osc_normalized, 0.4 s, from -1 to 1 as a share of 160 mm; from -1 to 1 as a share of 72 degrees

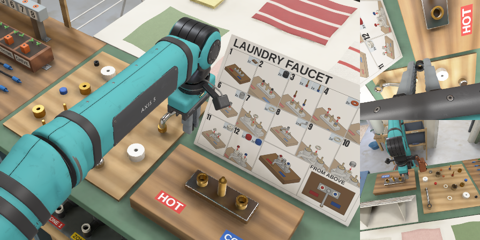R 605 -38 161, 1 1 -100, -99 14 0, 15. Camera 4 -327 873, 61 32 -72, 47 -88 0

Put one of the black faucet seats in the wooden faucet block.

[-0.280, -0.274, -0.112, 0.000, 0.000, 0.000, 0.88]
